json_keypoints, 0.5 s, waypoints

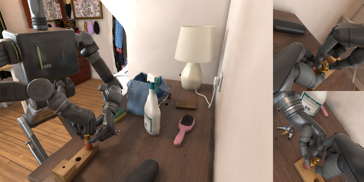R 477 -129 87, 0 2 -100, 74 67 1, 8, tips 6 31 124, 25 63 126, 7 45 66, -10 42 59, -22 40 54. L 479 -125 62, -20 -89 -41, -98 20 4, 5, tips 16 -32 124, 16 -59 125, 7 -45 63, -10 -42 56, -22 -42 51. Base. Camera 925 -401 472, -56 72 -40, 79 61 -2
{"right": {"points": [476.7, -130.9, 207.0, 466.6, -138.2, 86.8, 487.1, -119.6, 87.2], "thumb": [5.8, 31.4, 124.3], "index": [25.2, 63.0, 125.5], "middle": [6.8, 45.1, 66.4], "ring": [-10.3, 42.0, 59.3], "little": [-21.6, 40.5, 54.1]}, "left": {"points": [503.6, -17.7, 111.2, 467.2, -122.1, 63.0, 491.7, -127.2, 62.0], "thumb": [15.6, -31.9, 123.8], "index": [15.7, -59.2, 125.3], "middle": [6.8, -44.8, 62.8], "ring": [-10.1, -42.1, 56.0], "little": [-22.0, -41.7, 50.9]}, "base": [0.0, 0.0, 0.000]}

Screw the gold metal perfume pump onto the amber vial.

{"right": {"points": [476.7, -130.9, 207.1, 469.5, -135.6, 87.0, 484.3, -122.2, 87.3], "thumb": [13.0, 44.6, 123.5], "index": [23.5, 48.8, 122.6], "middle": [6.8, 45.1, 68.2], "ring": [-10.3, 42.0, 60.2], "little": [-21.2, 40.7, 54.7]}, "left": {"points": [503.6, -17.6, 111.2, 469.7, -122.5, 62.9, 489.3, -126.5, 62.1], "thumb": [17.2, -43.9, 120.1], "index": [17.7, -46.5, 121.1], "middle": [6.7, -44.8, 62.6], "ring": [-10.6, -41.7, 56.6], "little": [-21.6, -41.7, 50.7]}, "base": [0.1, -0.1, 0.000]}
